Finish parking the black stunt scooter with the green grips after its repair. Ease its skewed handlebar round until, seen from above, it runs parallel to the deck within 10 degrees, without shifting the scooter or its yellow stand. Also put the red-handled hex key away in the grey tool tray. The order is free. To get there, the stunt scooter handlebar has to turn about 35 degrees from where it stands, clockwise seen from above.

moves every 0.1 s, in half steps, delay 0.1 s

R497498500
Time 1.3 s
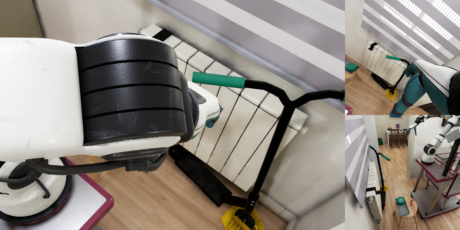C553 R511595306500600500560500580096t515488623i521606624m504606625r487607622e405542260

Rm500498500
Ri498500500m500481499r500489501
R496496499i496500500m500456485r500458494
Ri495500500m502446462r502437467
Rm502461457r503451448
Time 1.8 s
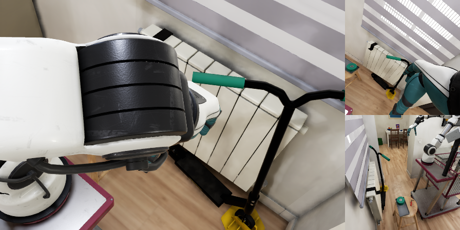C553 R511595306500600500560500580080t515488623i517606624m504560608r488560612e405542260

Ri498500500m502484470r502480459
Rr501497481
Rm500499494r500499493
Rt500501500i500499500m500500496r500500495
R503500510t500512501i500489501m500500497r500501496
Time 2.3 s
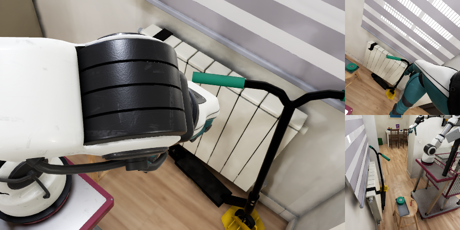C553 R511595306500600500560500580071t515488623i515605624m506544576r490539568e405542260

R510506527t500515501i500487501
R517514548t500513498i500485494
R523520562t500511492i500486486
R528526576500502500500t501512484i501487484
R531530586498504499500t501510485i501490489
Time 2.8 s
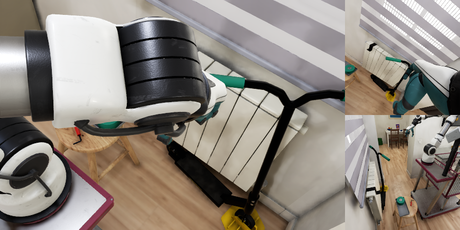C553 R518600319499600500560501580036t516511616i516579612m506544574r490540566e414536266

R529532592498504499500t501511490i501491496
R528534593500504500500t499503498i500498498
R525538594498504499500t500511497i501491497m500500497r500500498
R522542597497506500500t500504499i500498500m501500500r500499500
R516540595497506500500m500500501r500500501
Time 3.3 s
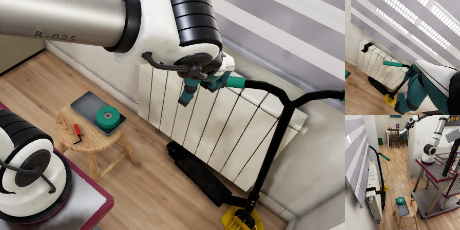C553 R526611345499600497564503577017t516524606i517568606m506544573r490540565e431526283

R512544597497506500500i500498500m500500501r500500501
R509546594497506500500t501507498i502491497m500500497r500501498
R505548594497506500500t500500501i500501501m500500501r500501500
R499550594497506500500m500500501r500500501
R496552589497506500500
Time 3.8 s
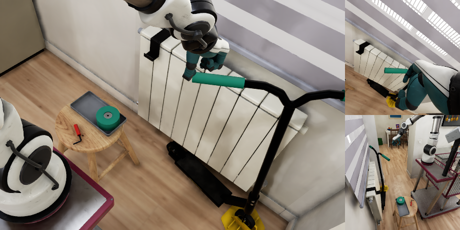C553 R528624371497600493568507573016t517525606i517568607m506544574r490541566e444522308

R491556588496506502500
R486558589496506502500
R478560586497506500500
R473562582497506500500
R470564577499506502500
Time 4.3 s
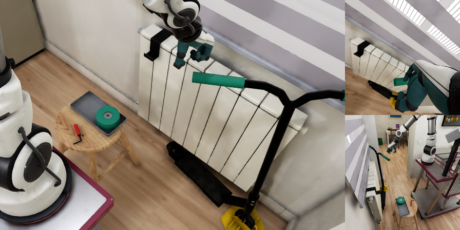C553 R525641394495599490572511569019t517523607i517570608m506544574r490540566e452524334

R465568574499506502500
R458570569500508500500
R455568564498508499500
R451570558500506500500
R445574556500506500500
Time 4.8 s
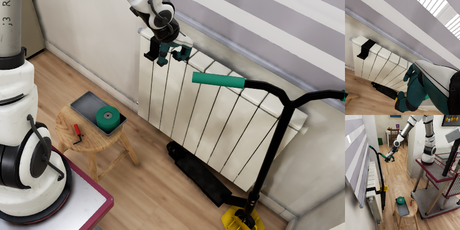C553 R514661413493599489576513564019t517523607i517570608m506544574r490540566e451533359

R444574548500506500500
R440574543501506498500
R438574536501508498500
R433578532501508498500
R434578525504506498500
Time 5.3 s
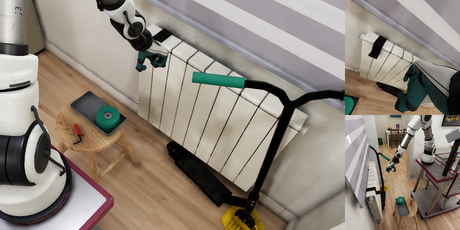C553 R498683424493599489580512558019t517523607i517570608m506544574r490540566e443546380

R431578518504506498500
R429578514504506498500e472556557
R427578510502506497500e468558556
R428578503502508497500e465562554
R428576499504506498500e460564550
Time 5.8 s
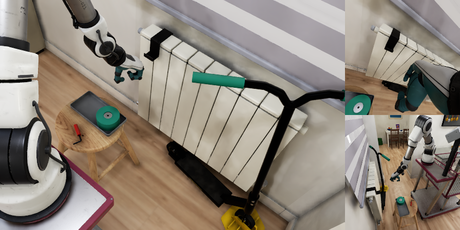C553 R479705428494600492584509554019t517523607i517570608m506544574r490540566e435561395

R426578495504506498500e457570548
R427578490502506497500
R429576484502506497500
R429578482504506498500
R432576477504504498500
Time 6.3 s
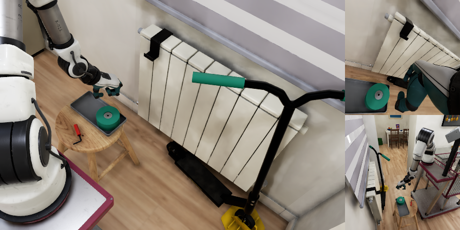C553 R460727425496600495587505549019t517523607i517570608m506544574r490540566e422580406

R430576473501504498500
R433574470501504498500
R437570468501504498500
R443564470501504498500
R452554471
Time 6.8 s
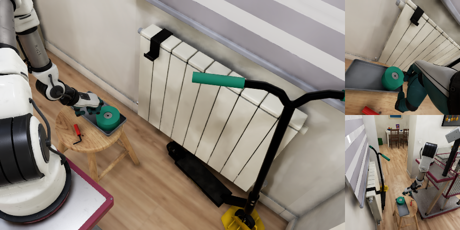C553 R442747417498600497589503546019t517523607i517570608m506544574r490540566e407600410

R458546473500502500500
R466540475500502500500
R471532478
R478524483
R487514488
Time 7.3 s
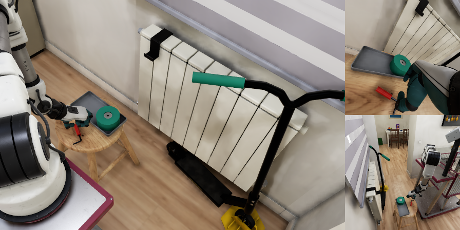C553 R434758411498600497590503544019t517523607i517570608m506544574r490540566e400612410

R494504495
hold
hold
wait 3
R500494497
hold
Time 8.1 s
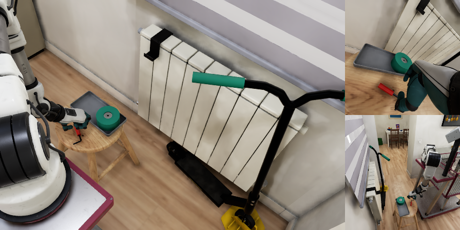C553 R433758410498600497590503544019t517523607i517570608m506544574r490540566e400612410

hold
R499500502
R494512508498500499500
R488526516497500498500
R487540518495498494500
R488550516493498492500
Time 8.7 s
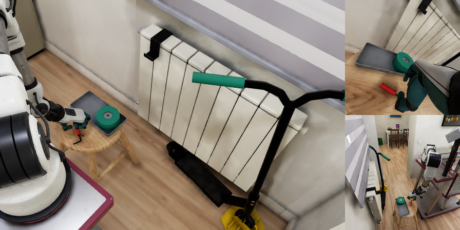C553 R431762413500600495589503545019t517523607i517570608m506544574r490540566e396618409

R493548510
R496542505
R499530502
R500522500
R501512498
